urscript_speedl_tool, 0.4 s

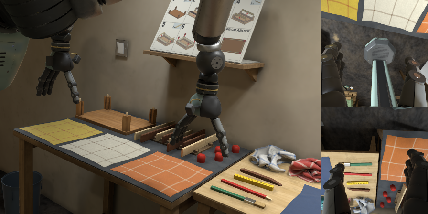R 139 313 885, 0 100 0, -86 0 51, 126, tips 0 -75 145, 23 74 147, 0 74 147, -23 74 147. L -319 259 1108, 0 100 0, 86 0 -50, 126, tips 0 76 145, 23 -74 147, 0 -74 147, -23 -74 147. Base. Camera 480, 2 24 97, 100 -9 0

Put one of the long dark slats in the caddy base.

speedl(in_tool([0.003, -0.001, -0.001, 0.00, 0.00, 0.00]), a=5) # right
rq_move(0) # right
set_thumb([0.000, 0.000, 0.000]) # right
set_index([0.000, 0.000, 0.000]) # right
set_middle([0.000, 0.000, 0.000]) # right
set_ring([0.000, 0.000, 0.000]) # right
speedl(in_tool([-0.003, 0.001, -0.001, 0.00, 0.00, 0.00]), a=5) # left
rq_move(0) # left
set_thumb([0.000, 0.000, 0.000]) # left
set_index([0.000, 0.000, 0.000]) # left
set_middle([0.000, 0.000, 0.000]) # left
set_ring([0.000, 0.000, 0.000]) # left
set_base([0.021, 0.010, -0.041])
